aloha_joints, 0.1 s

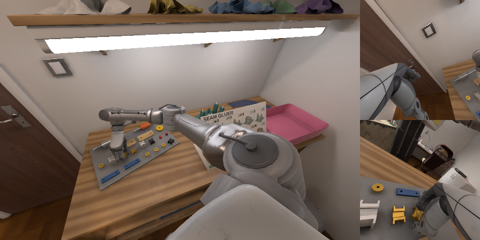R joints 61 29 -56 63 104 -92 -98, 639 -117 31, -2 2 -100, -75 66 3, 36, tips 14 25 134, 25 77 135, 7 77 135, -11 44 72. L joints 82 57 -49 120 69 -99 75, 633 150 438, 0 0 -100, -100 0 0, 104, tips 9 10 133, 25 -112 135, 6 -113 135, -11 -113 131. Torso joints 751. Base. Head -44 41. Camera 118 -58 658, 54 -53 -66, -70 -72 0
[1.434, 0.992, -0.857, 2.092, 1.202, -1.736, 1.301, 1.00, 0.009, 0.010, 0.133, 0.025, -0.112, 0.135, 0.006, -0.113, 0.135, -0.011, -0.113, 0.131, 1.068, 0.502, -0.985, 1.100, 1.810, -1.614, -1.709, 0.35, 0.014, 0.025, 0.134, 0.025, 0.077, 0.135, 0.007, 0.077, 0.135, -0.011, 0.044, 0.072, 0.751, 0.000, 0.000, 0.000, -0.770, 0.714]

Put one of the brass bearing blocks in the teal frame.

[1.434, 0.992, -0.857, 2.093, 1.202, -1.736, 1.301, 1.00, 0.009, 0.010, 0.133, 0.025, -0.112, 0.135, 0.006, -0.113, 0.135, -0.011, -0.113, 0.131, 1.066, 0.495, -0.986, 1.088, 1.807, -1.613, -1.716, 0.35, 0.014, 0.024, 0.134, 0.025, 0.077, 0.135, 0.007, 0.077, 0.135, -0.011, 0.044, 0.071, 0.751, 0.000, 0.000, 0.000, -0.770, 0.714]
